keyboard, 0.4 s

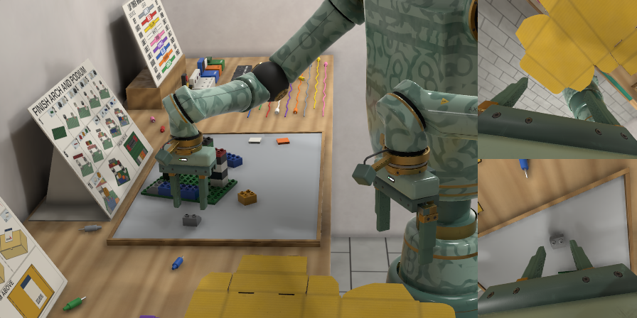R -141 674 1442, -2 100 -1, -96 -2 27, 48. L 224 568 1040, 0 100 0, -35 0 94, 110. Base. Camera 736, -2 37 93, 100 6 0

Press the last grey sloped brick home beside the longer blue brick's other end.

R> d1 f23 w3
